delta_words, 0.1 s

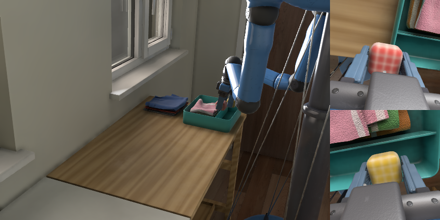R 399 779 1996, -15 99 7, 40 0 92, 56. L 310 718 1804, -16 98 7, 41 0 91, 56. Base. Camera 875, 2 39 92, 100 -4 0

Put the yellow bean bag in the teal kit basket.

R down 20 away 1 tipaway 0 close 2 L right 0 close 3 B500500500
